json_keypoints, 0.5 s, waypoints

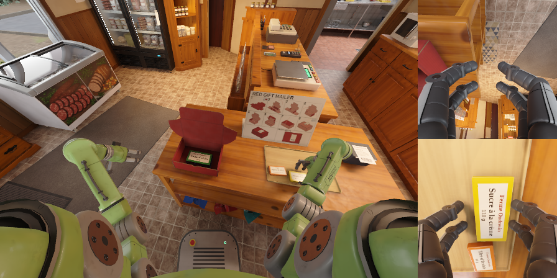R 418 -503 889, 0 1 -100, -99 17 1, 70, tips 19 -43 146, 18 44 147, -18 43 147, -18 -42 147. L 477 380 1000, 47 -15 -87, 23 97 -5, 30, tips 18 23 147, 18 -23 147, -18 -23 147, -18 23 147. Base. Head 0 52. Camera 108 0 1599, 62 0 -79, 0 -100 0
{"right": {"points": [418.3, -504.1, 1009.3, 462.3, -511.0, 889.1, 373.4, -495.6, 889.5], "thumb": [18.6, -42.6, 146.4], "index": [18.4, 43.6, 146.8], "middle": [-18.4, 42.9, 146.6], "ring": [-18.4, -41.9, 146.8]}, "left": {"points": [421.0, 398.1, 1104.5, 482.7, 404.0, 998.8, 471.3, 355.7, 1001.1], "thumb": [18.2, 22.9, 146.9], "index": [18.4, -22.8, 146.5], "middle": [-18.4, -22.7, 146.5], "ring": [-18.4, 22.8, 146.6]}, "base": [0.0, 0.0, 0.000], "head": [0.000, 0.902]}

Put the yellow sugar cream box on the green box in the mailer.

{"right": {"points": [420.7, -503.2, 997.8, 464.7, -512.0, 877.5, 374.8, -495.5, 878.2], "thumb": [18.6, -42.7, 146.4], "index": [18.4, 43.5, 146.9], "middle": [-18.4, 42.3, 146.6], "ring": [-18.4, -42.3, 146.8]}, "left": {"points": [421.0, 397.3, 1104.8, 482.7, 403.1, 999.1, 471.4, 354.8, 1001.5], "thumb": [18.2, 22.6, 146.2], "index": [18.4, -23.4, 146.6], "middle": [-18.4, -23.2, 146.3], "ring": [-18.4, 23.4, 146.7]}, "base": [-0.1, 0.5, 0.000]}
